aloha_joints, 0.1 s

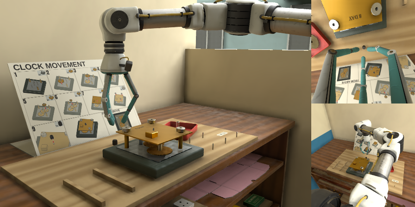R joints 107 12 -100 72 102 -86 11, 706 1 93, -1 0 -100, 67 74 0, 30, tips 0 -21 199, 19 11 200, -18 11 200. Torso joints 257. Base. Camera 31 577 320, 65 -73 -20, -75 -67 0
[1.869, 0.205, -1.745, 1.252, 1.779, -1.499, 0.193, 0.17, 0.000, -0.021, 0.199, 0.019, 0.011, 0.200, -0.018, 0.011, 0.200, 0.257, 0.000, 0.000, 0.000]

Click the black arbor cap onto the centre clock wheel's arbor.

[1.811, 0.199, -1.739, 1.248, 1.719, -1.477, -0.151, 0.17, 0.000, -0.021, 0.199, 0.018, 0.011, 0.200, -0.018, 0.011, 0.199, 0.257, 0.000, 0.000, 0.000]
